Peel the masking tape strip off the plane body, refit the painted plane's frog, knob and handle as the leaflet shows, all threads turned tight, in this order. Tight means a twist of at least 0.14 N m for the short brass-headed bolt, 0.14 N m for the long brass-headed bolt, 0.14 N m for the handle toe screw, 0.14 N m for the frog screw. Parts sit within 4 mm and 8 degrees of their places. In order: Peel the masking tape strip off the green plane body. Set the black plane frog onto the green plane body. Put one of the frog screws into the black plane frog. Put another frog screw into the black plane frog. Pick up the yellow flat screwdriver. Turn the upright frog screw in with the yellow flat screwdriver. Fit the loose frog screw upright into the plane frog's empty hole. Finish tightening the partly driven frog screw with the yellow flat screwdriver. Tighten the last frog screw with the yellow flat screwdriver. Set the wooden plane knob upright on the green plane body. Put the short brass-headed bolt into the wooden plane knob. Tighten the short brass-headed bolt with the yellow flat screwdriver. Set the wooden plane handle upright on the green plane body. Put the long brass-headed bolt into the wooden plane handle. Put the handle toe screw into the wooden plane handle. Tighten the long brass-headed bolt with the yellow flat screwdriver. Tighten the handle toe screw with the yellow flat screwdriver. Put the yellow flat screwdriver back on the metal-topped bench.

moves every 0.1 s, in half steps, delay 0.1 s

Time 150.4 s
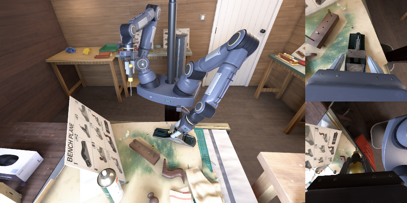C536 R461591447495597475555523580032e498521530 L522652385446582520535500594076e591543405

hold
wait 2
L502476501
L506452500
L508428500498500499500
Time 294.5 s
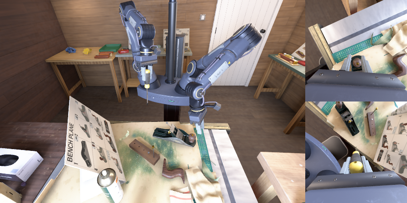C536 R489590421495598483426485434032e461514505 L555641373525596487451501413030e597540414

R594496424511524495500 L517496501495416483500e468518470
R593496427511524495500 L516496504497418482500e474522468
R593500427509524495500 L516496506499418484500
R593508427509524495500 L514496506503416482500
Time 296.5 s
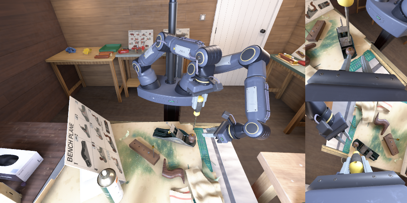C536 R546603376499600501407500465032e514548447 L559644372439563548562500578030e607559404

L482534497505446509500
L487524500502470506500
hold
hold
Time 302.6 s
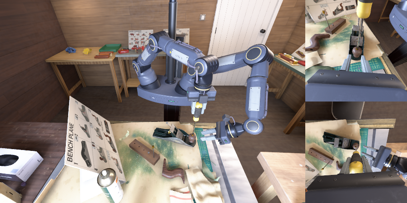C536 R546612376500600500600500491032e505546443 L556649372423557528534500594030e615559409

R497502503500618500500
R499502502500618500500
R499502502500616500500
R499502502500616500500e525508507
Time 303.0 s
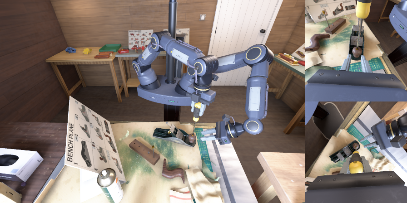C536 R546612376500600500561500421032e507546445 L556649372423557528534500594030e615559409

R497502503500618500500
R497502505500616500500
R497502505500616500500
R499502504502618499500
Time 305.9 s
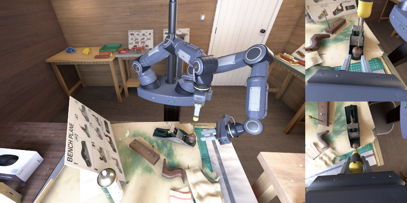C536 R546612377500600500527500596032e524552452 L556649372423557528534500594030e615559409

R497496503499384498500e490494495
R497498503500384500500
R499498502500384500500
R498498501500384500500
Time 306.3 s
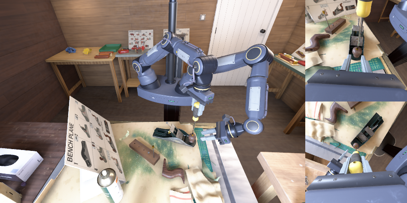C536 R546612377500600501447500584032e521550451 L556649372423557528534500594030e615559409

R496498501500382500500
R497498503500384500500
R499496502499384498500
R499496502499384498500e489498493
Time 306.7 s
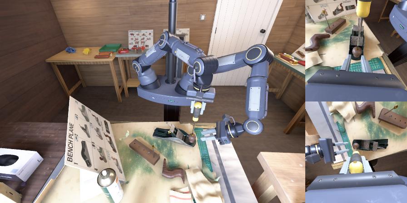C536 R545612376500600501402499517032e517549449 L556649372423557528534500594030e615559409

R499498502500382500500
R501500502498384501500
R501498502500384500500
R499498502500382500500
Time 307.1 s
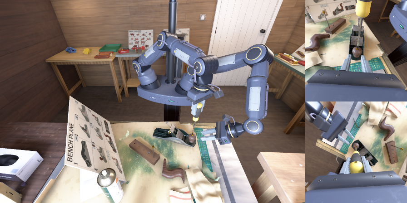C536 R546612376500600500420500440032e515547448 L556649372423557528534500594030e615559409

R499498502500384500500
R499498502499386498500
R501496504499382498500e488500493
R499498504500382500500
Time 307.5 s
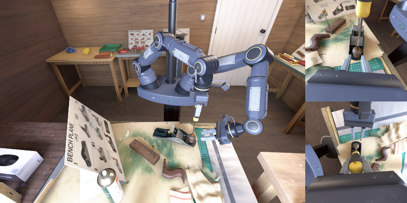C536 R546612376500600500491500400032e511547446 L556649372423557528534500594030e615559409

R501498504498382501500
R499498502498386501500
R499498504500384500500
R499498504500382500500
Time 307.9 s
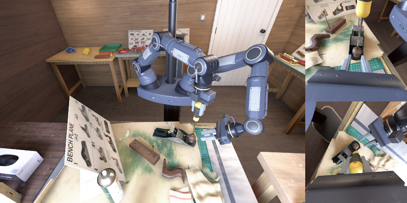C536 R546612376499600499567500426032e508546445 L556649372423557528534500594030e615559409

R499498504499382498500
R499498504499390498500e489502491
R499502504500432500500
R499506502500478500500
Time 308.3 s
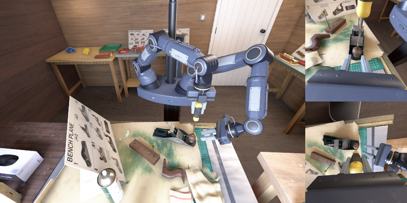C536 R546612376500600499600500499032e504546443 L556649372423557528534500594030e615559409

R499504502500542500500
R496502501500588500500
R499502502500612500500
R499502502500618500500
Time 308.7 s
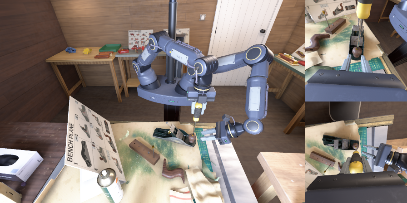C536 R546612376500600500598500481032e505546443 L556649372423557528534500594030e615559409

R499502502501620502500
R499502502500616500500
R497502503500618500500e523508508
R497502505500620500500
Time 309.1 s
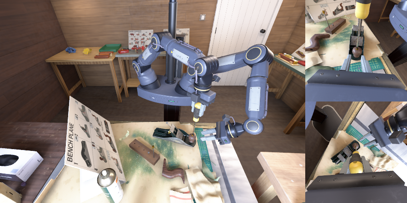C536 R546612376500600499553500415032e508546445 L556649372423557528534500594030e615559409

R499502504500620500500
R499502504502618499500
R499502504501618498500
R499502504499618498500
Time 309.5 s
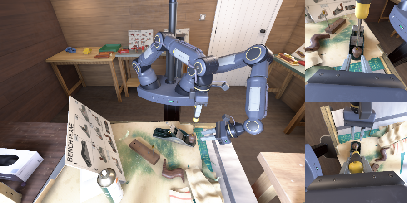C536 R546612376499600500472499404032e512547447 L556649372423557528534500594030e615559409

R500502506500620500500e523508508
R499502504499618498500
R499502504499618498500
R501502504499620498500
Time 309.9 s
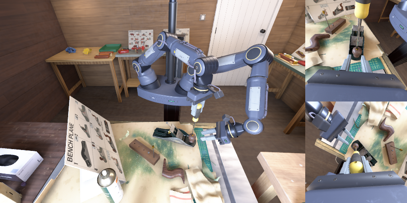C536 R545612376499600500410499456032e516548449 L556649372423557528534500594030e615559409

R501502504499620498500
R501502504499618498500
R501502504499616498500e521512506
R501502504499618498500
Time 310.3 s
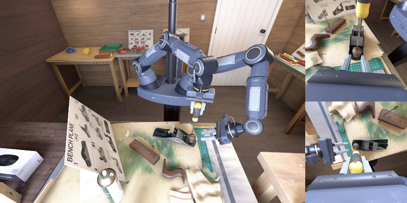C536 R545612376499600501407499537032e518549450 L556649372423557528534500594030e615559409

R503502503498618499500
R503502503498620499500
R503502503498618499500
R501502502499616498500
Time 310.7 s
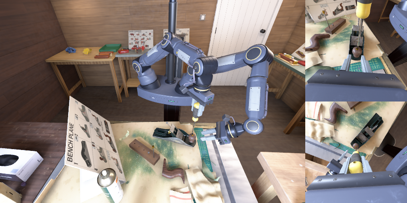C536 R546612377500600501465499594032e522551451 L556649372423557528534500594030e615559409

R502502501498618499500e520516503
R502502501498612501500
R501502502498574501500
hold
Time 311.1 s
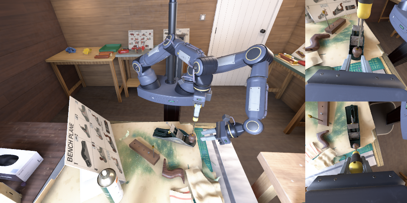C536 R546612377500600501544500590032e525553452 L556649372423557528534500594030e615559409

hold
hold
R499498502
R499496502498494501500
R499494502498454499500
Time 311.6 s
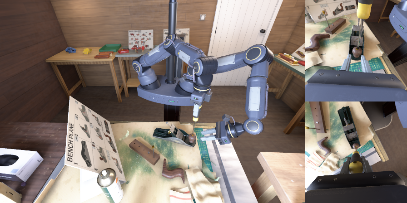C536 R546612377500600500555499584032e525553452 L556649372423557528534500594030e615559409

R499494504500412500500
R497496505500388500500
R497498503500386500500e489494493
R497498503500382500500
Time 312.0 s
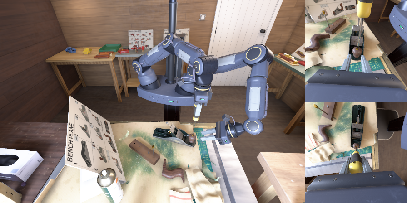C536 R546612377500600500507500600032e523551452 L556649372423557528534500594030e615559409

R497498503500382500500
R497498503500382500500
R497498503500382500500
R499498502500384500500e489500491
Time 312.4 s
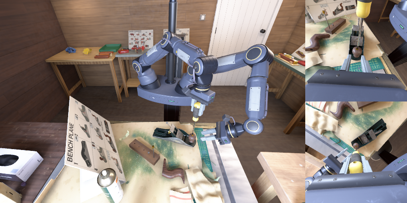C536 R546612377500600500431500572032e520549451 L556649372423557528534500594030e615559409

R499498502500382500500
R499498502500384500500
R498496501500384500500
R498496501500382500500
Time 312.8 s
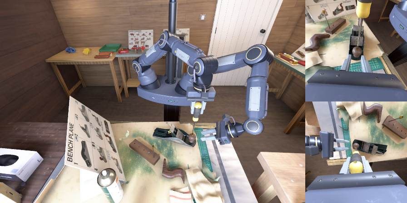C536 R546612376500600500400500498032e517548450 L556649372423557528534500594030e615559409

R499498502500382500500
R501498502500382500500e489500491
R501498504500384500500
R501498502500384500500
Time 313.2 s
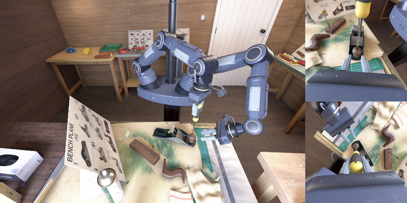C536 R546612376499600500435500424032e514547448 L556649372423557528534500594030e615559409

R499498502500384500500
R499498502500384500500
R499498504499384498500e488500493
R499498504499382498500
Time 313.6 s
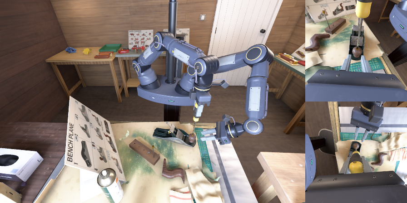C536 R546612376499600500512500401032e510546446 L556649372423557528534500594030e615559409

R501498504500382500500
R499498504500384500500
R499498504500386500500
R499496504499384498500
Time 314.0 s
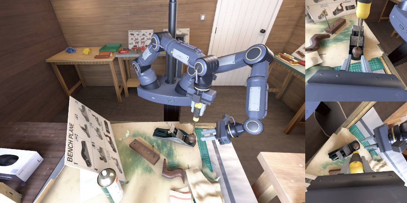C536 R546612376500600500582500443032e507546444 L556649372423557528534500594030e615559409

R499498504499390498500
R499502502499428498500
R499506502
R499504502500496500500
